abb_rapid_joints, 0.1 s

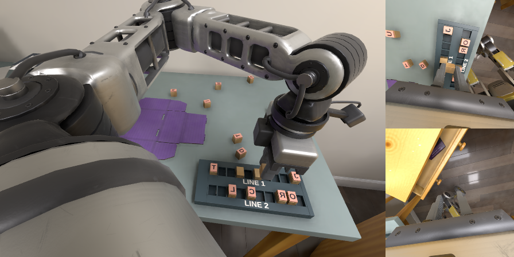R joints 93 98 -79 133 -81 100 -101, 270 -370 113, 0 0 -100, -68 -74 0, 34. L joints 93 45 -87 131 -85 93 40, 316 133 82, 0 0 -100, -72 -69 0, 21. Torso joints 311. Base. Head 54 46. Camera 87 65 385, 41 57 -72, 81 -58 0
T_ROB_R: MoveAbsJ [92.9,97.5,-79.2,132.8,-80.9,100.4,-101.3], vmax, fine, tool0;
T_ROB_R: g_MoveTo 33.8;
T_ROB_L: MoveAbsJ [93.0,44.8,-87.1,130.6,-85.4,92.6,40.0], vmax, fine, tool0;
T_ROB_L: g_MoveTo 20.8;
Set_torso [310.6];
Set_base [0.0,0.0,0.0];
Set_head [54.3,45.8];

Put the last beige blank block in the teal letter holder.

T_ROB_L: MoveAbsJ [91.1,41.1,-88.5,132.9,-87.7,90.9,48.3], vmax, fine, tool0;
T_ROB_L: g_MoveTo 0.0;
